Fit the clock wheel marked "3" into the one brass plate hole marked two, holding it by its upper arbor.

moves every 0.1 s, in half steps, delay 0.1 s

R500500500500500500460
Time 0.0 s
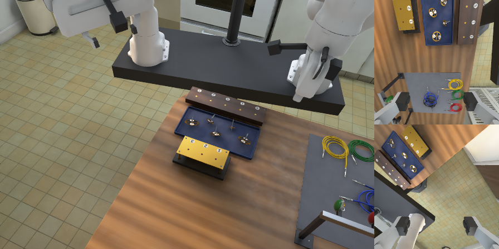C550 R463589386514599496413511452080e416540502 L573611375490599497541507591080e630527479

R514508502498502500460
R536522505494502501460
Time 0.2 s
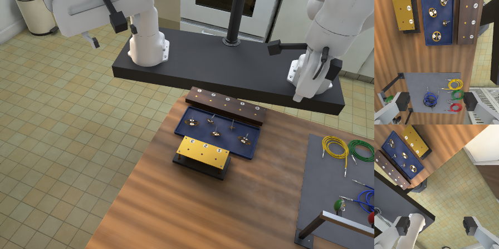C550 R464589386515599495413511452080e416540502 L573611375490599497541507591080e630527479

R559538511490504500500
R575550513486506500460
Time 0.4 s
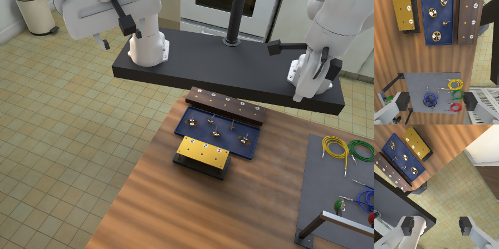C550 R469592387514599493412509453057e416540502 L573611375490599497542507591080e630527479

R583558514482508499480
R585560513482508499500
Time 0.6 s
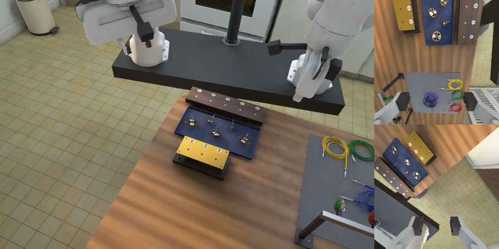C550 R477598388513598487411506455040e417539503 L572611375490599497542507591080e630527479

R583560512482508497500
R581562512480508497500
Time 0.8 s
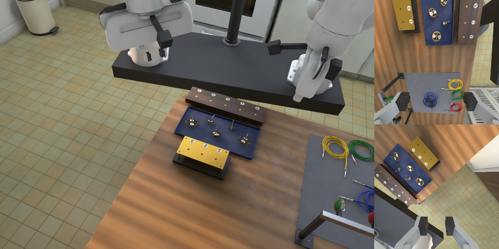C550 R487605389513597480409503458026e420538502 L573611375490599497542507591080e630527479

R581566512478508497500
R579568510478510497500
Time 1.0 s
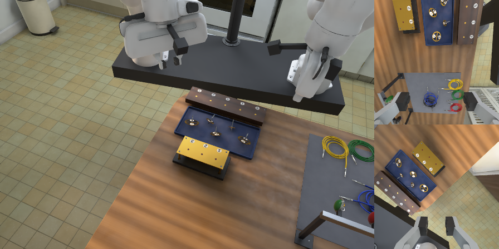C550 R496612391513595472408501461026e425535501 L573611375490599497542507591080e630527479

R576570507478510499500
R574572507476510498500
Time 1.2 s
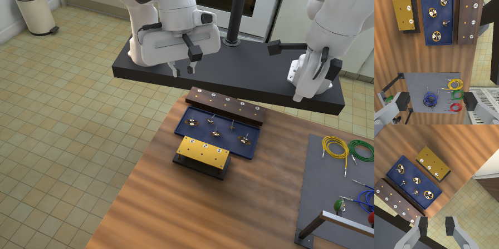C550 R504619392512593465406498465026e433532499 L573611375490599497542507591080e630527479

R564568506476508496500
R548558505481506495500
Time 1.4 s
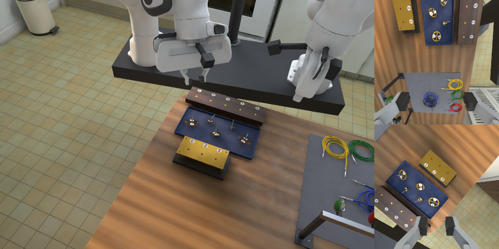C550 R512627392510589456405496469026e445529497 L573611375490599497542507591080e630527479

R538552504484506496500
R536548501484506498500
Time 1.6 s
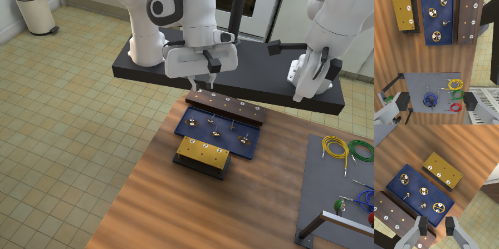C550 R517633393510586450404495472026e457528494 L572611375490599497542507591080e630527479

R530548500486504498500
R522544499486504498500
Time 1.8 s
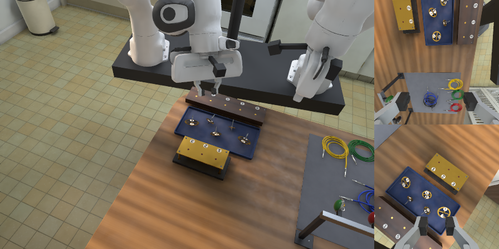C550 R521638393509583444403494475026e466528491 L573611375490599497541507591080e630527479

R518542499488504498500
R520540499488504498500
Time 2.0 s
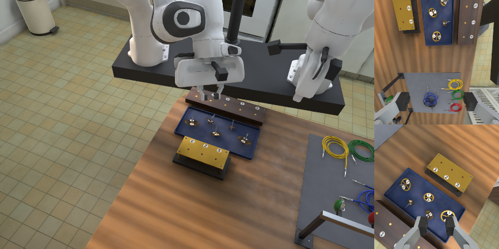C550 R523643393509579440403494477026e473530488 L573611375490599497542507591080e630527479

R519548497486506498500e544518474
R519556495482506497500e541520472
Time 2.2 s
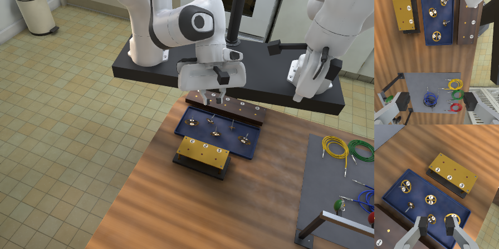C550 R525647393509576436402493479026e479531486 L573611375490599497542507591080e630527479

R515560494480508497500
R511552494480506497500
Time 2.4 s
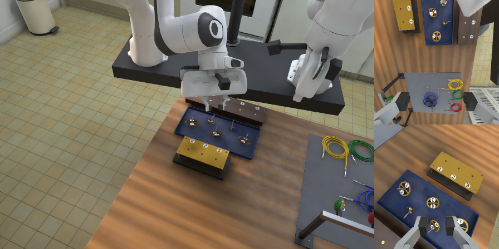C550 R527654392508571430402493482026e483534482 L572611375490599497542507591080e630527479

R505542495484506498500
R501522496
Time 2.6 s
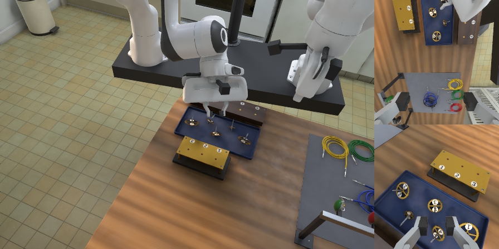C550 R528660391507566425401493485026e488536480 L573611375490599497542507591080e630527479

R502506502498500500500
hold
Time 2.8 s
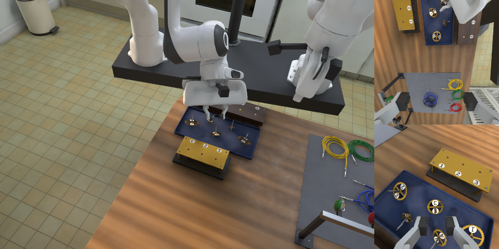C550 R529661391506564424401494486026e490537479 L573611375490599497542507591080e630527479

hold
R501510494
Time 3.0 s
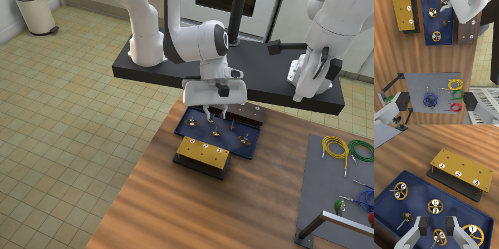C550 R528661391507564424401494486026e490537479 L573611375490599497542507591080e630527479

R502522488
R502532484
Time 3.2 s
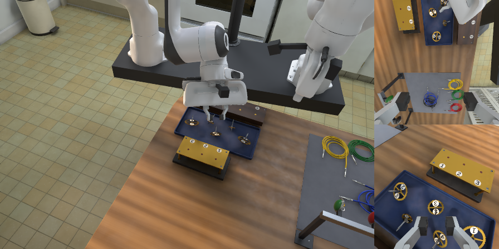C550 R529663391507565424401494486026e491538478 L573611375490599497542507591080e630527479

R505532481
R502526484
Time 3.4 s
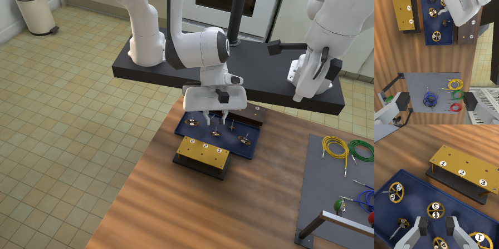C550 R529666389507565424401494486026e493540476 L573611375490599497542507591080e630527479

R500516490
R501506496
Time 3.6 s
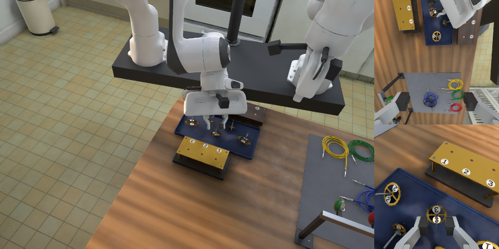C550 R529669387507565424401494486026e496542473 L573611375490599497542507591080e630527479

hold
hold
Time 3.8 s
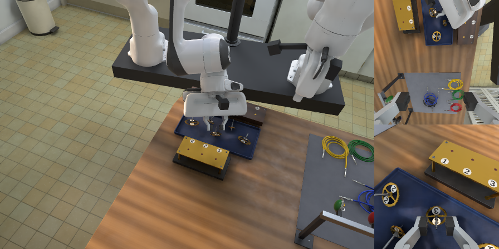C550 R529669387507564424401494486026e496543473 L573611375490599497542507591080e630527479

R500500500500500500474
R500500500
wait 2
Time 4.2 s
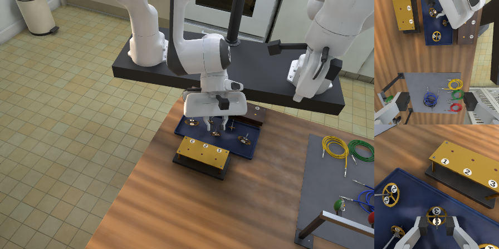C550 R529670387507564424401494486026e496543473 L573611375490599497542507591080e630527479

hold
hold
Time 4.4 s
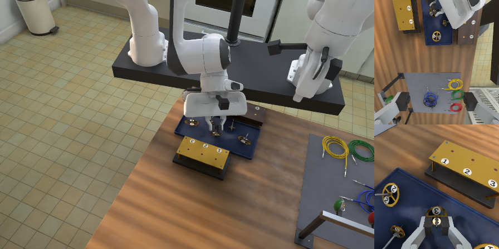C550 R529669387507564424401494486004e496543473 L573611375490599497542507591080e630527479

hold
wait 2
Re480496487
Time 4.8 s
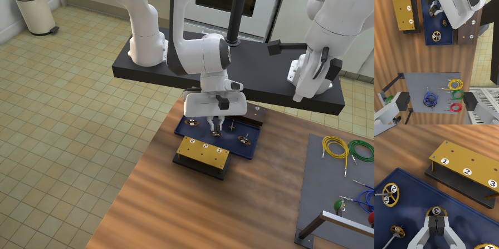C550 R529669387507564424401494486002e496543473 L573611375490599497542507591080e630527479

Re465494479
Re463494478
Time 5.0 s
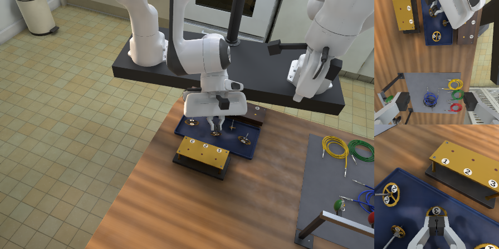C550 R529669387506564424401493486002e494543472 L573611375490599497542507591080e630527479

Re465496479
Re464498481
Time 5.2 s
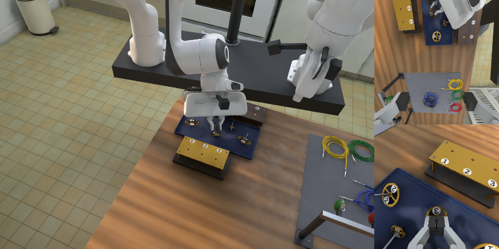C550 R529669387506564424401493486002e491542469 L573611375490599497542507591080e630527479

Re464498481
Re464500481
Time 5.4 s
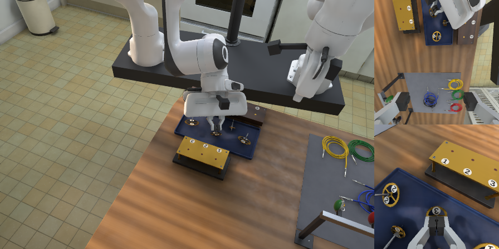C550 R529670387506564424401493486002e487542467 L573611375490599497542507591080e630527479

Re464502481
Re464502481
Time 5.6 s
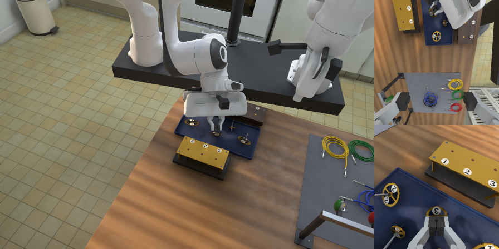C550 R529670387506565424401493486002e483542465 L573611375490599497542507591080e630527479

Re463504480
Re461506480
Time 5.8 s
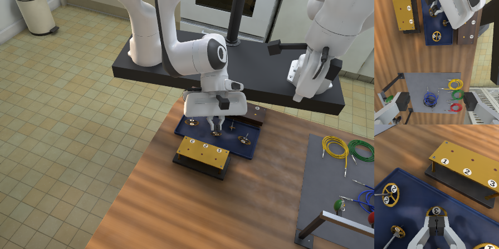C550 R529669387506565424401493486002e479542463 L573611375490599497542507591080e630527479

Re461508480
Re459508480
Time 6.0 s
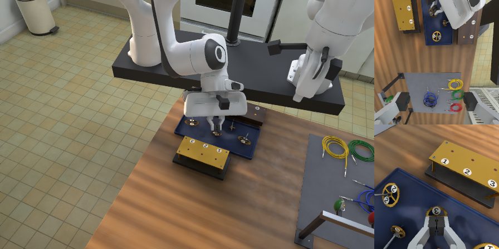C550 R529669387506565424401493486002e475543461 L573611375490599497542507591080e630527479

R498500500e457510479
R497484495504498501500e466500497
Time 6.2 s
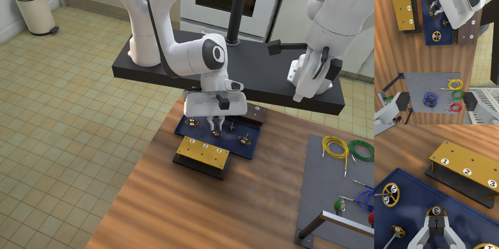C550 R529669387506565424401493486002e470544459 L573611375490599497542507591080e630527479

R495464491510498501500
R491452478520496503500
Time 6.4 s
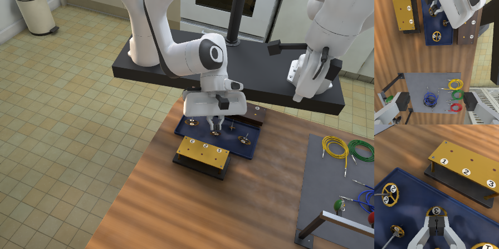C550 R529668386506566425401493486002e467544458 L572611375490599497542507591080e630527479

R485450465530494504500
R480456457532494503500
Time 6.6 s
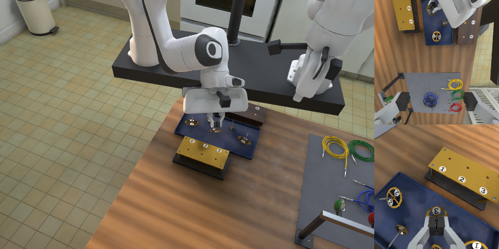C550 R528663385506571429402493484002e466541461 L573611375490599497542507591080e630527479

R481464455526494502500
R479472450522494501500
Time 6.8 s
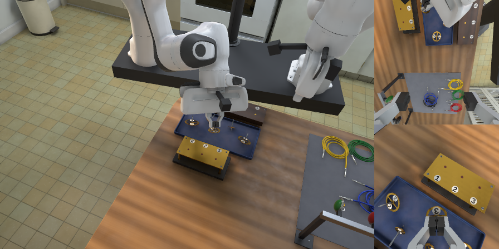C550 R526658380506579439402493481002e464540463 L573611375490599497542507591080e630527479

R479480448522494501500
R477486448524494502500e457518477
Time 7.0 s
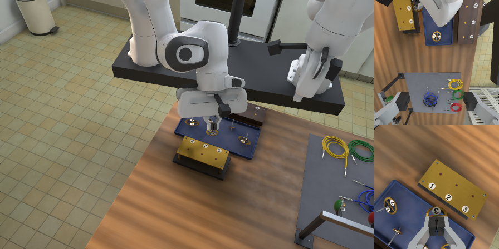C550 R524655375507584447403494477002e462541462 L573611375490599497542507591080e630527479

R475494450526494502500e444528469
R475500450526494502500e449534464
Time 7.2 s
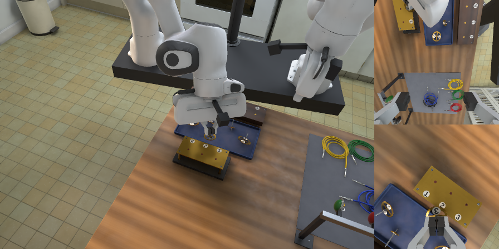C550 R522653369507589456403495474002e458542460 L573611375490599497542507591080e630527479

R482508457524494502500
R486512470520496501500
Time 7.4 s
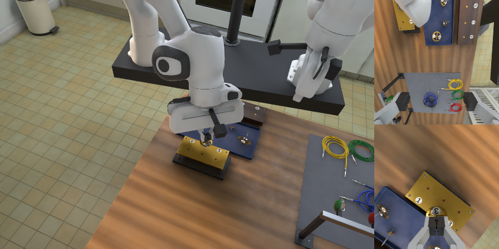C550 R519653364508594466404497471002e452546456 L573611375490599497542507591080e630527479

R491510482512496500500
R497504493504498501500
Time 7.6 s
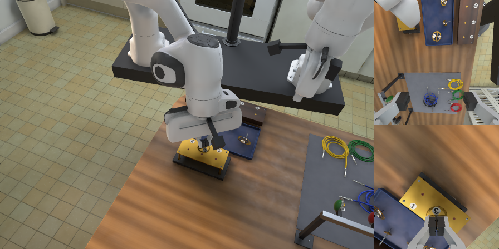C550 R517655360508596474405500470002e449550452 L572611375490599497542507591080e630527479

hold
hold
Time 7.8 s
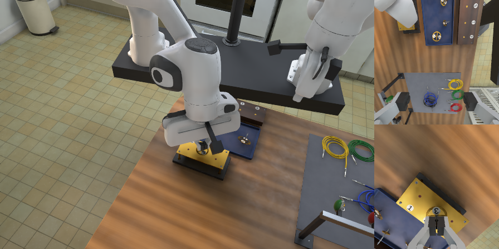C550 R517655359508597476405500469002e448551451 L572611375490599497542507591080e630527479

hold
R500506500
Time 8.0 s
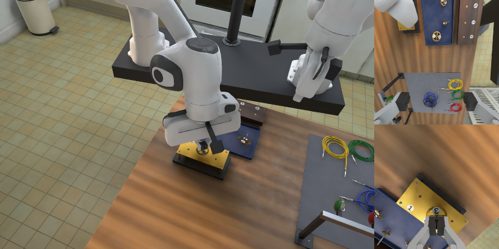C550 R517655359508597475405500469002e448551451 L573611375490599497542507591080e630527479

R500510500
R500508500
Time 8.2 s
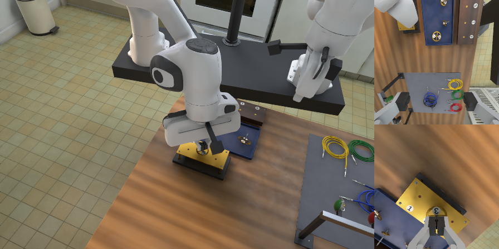C550 R517656359508597476405500469002e448551451 L573611375490599497542507591080e630527479

R500504500
R500504500
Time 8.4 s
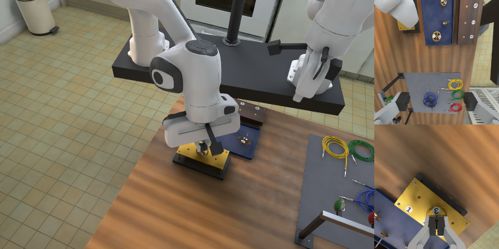C550 R517657359508597475405500469002e448552451 L573611375490599497542507591080e630527479

R500506500
R500504500
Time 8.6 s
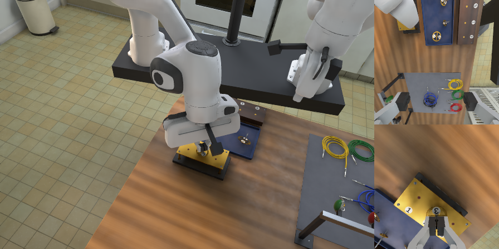C550 R517657359508597475405500469002e448552450 L573611375490599497542507591080e630527479

hold
R500502500
hold
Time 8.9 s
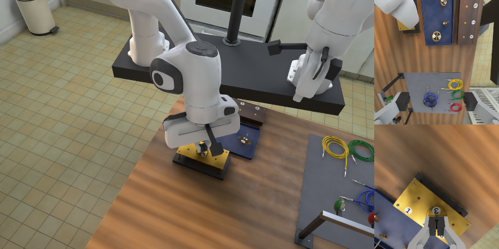C550 R517658359508597475405500469002e449552450 L573611375490599497542507591080e630527479

hold
hold
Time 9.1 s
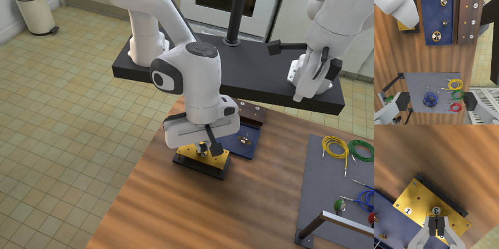C550 R517658359508597475405500469002e449552450 L573611375490599497542507591080e630527479

R500502500
R500504500
R500504500
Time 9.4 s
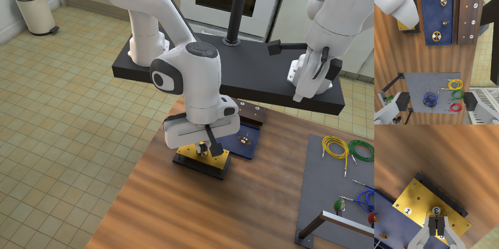C550 R517658359508597475405500469002e449552450 L573611375490599497542507591080e630527479

hold
hold
R500502500500500500518
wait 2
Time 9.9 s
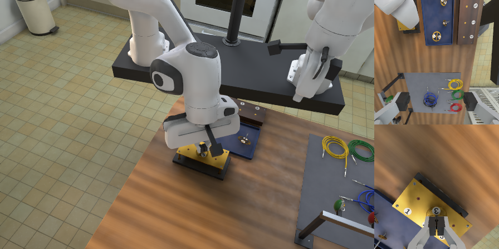C550 R517658359508597475405500469002e449553450 L573611375490599497542507591080e630527479

hold
hold
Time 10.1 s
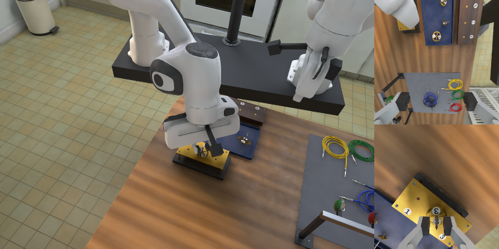C550 R517658359508597475405500469020e449553450 L573611375490599497542507591080e630527479

R500500500
R500490502500500500530
R499474506
